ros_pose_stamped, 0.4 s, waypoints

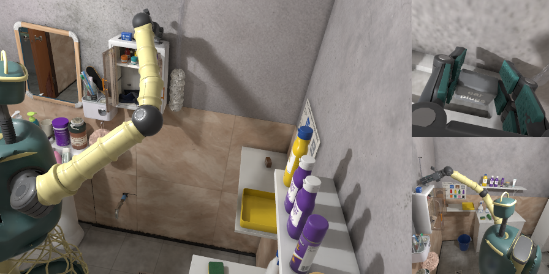R 783 196 1624, 62 66 -42, 73 -68 0, 49. Base. Camera 14 -1268 2110, 52 65 -55, 82 -57 11
pose: {position: {x: 0.7830, y: 0.1963, z: 1.6237}, orientation: {x: -0.774, y: -0.335, z: -0.493, w: 0.215}}
gripper: {position: 0.0490}
base: {forward: 0.0000, left: 0.0000, turn_left: 0.000}

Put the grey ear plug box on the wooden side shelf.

pose: {position: {x: 0.7587, y: 0.1457, z: 1.6540}, orientation: {x: -0.775, y: -0.331, z: -0.494, w: 0.212}}
gripper: {position: 0.0431}
base: {forward: -0.0003, left: 0.0000, turn_left: 0.000}
